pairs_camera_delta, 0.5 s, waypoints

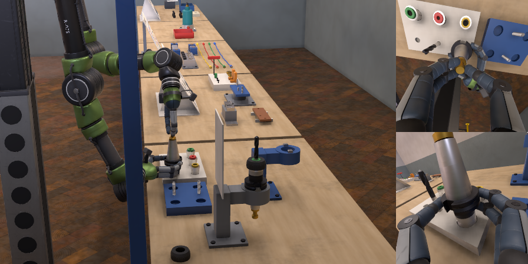R -88 105 2020, 77 -19 61, 63 37 -68, 51, tips 0 -38 145, 12 34 146, -12 26 145. L -85 -3 1983, 1 94 35, 17 34 -92, 7, tips 0 12 143, 12 -11 145, -12 -12 145. Base. Camera 1640, -1 -94 -33

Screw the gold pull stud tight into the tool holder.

R: position x=+0 y=+0 z=+0 rotation rx=+0.1 ry=-0.1 rz=+0.1 grip=-15 thumb thumb_x=+0 thumb_y=+32 thumb_z=-8 index index_x=+0 index_y=-28 index_z=-9 middle middle_x=+0 middle_y=-23 middle_z=-9 | L: position x=-1 y=-1 z=-1 rotation rx=-0.4 ry=+58.8 rz=+21.0 grip=-7 thumb thumb_x=+0 thumb_y=-10 thumb_z=-3 index index_x=+0 index_y=+10 index_z=-3 middle middle_x=+0 middle_y=+8 middle_z=-3 | base forward=+0 left=+0 turn_left=+0.0
